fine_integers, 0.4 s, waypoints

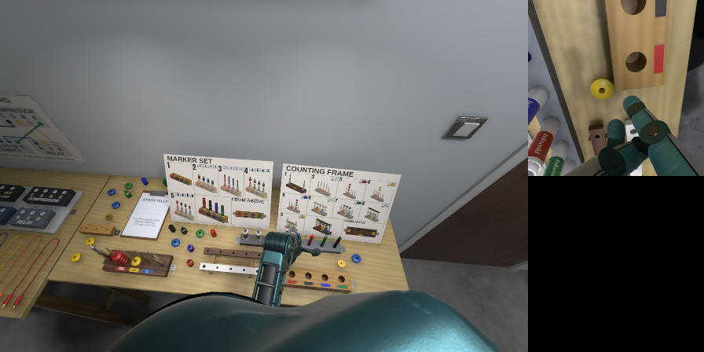R 273 -244 868, 0 11 -99, -23 97 11, 30, tips 0 35 135, 15 9 162, -15 9 162. Base. Head -35 52. Camera 91 -43 1687, 51 -35 -79, -57 -82 0
27253,-24410,86843,-3687,31018,1732,3037,0,3502,13493,1535,886,16205,-1533,885,16172,0,0,0,-6097,9072

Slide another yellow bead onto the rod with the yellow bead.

26717,-23446,86503,-3690,30999,1908,3040,0,3503,13481,1532,873,16204,-1554,925,16139,0,2,-4,-6081,9069
